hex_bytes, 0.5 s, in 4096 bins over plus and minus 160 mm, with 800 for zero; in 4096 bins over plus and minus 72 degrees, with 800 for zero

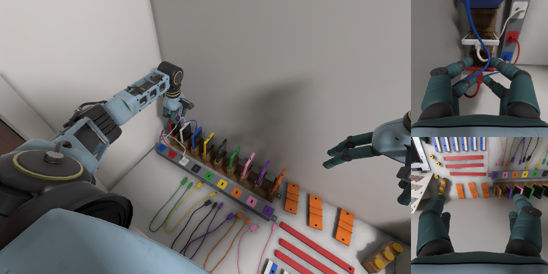R 319 346 187, 0 100 0, -82 0 57, 112, tips 19 -66 131, 19 66 131, -19 66 131, -19 -66 131. L -124 591 592, -3 99 10, -55 7 -83, 27, tips 19 24 131, 19 -19 131, -19 -11 129, -19 12 130. Base. Camera 773, 0 78 63, 100 0 0

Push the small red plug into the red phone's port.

8008008008008008000008008008008008008008008008008008008007FA7F283181E81080AC2F800800800800800800800800800800800800800800800
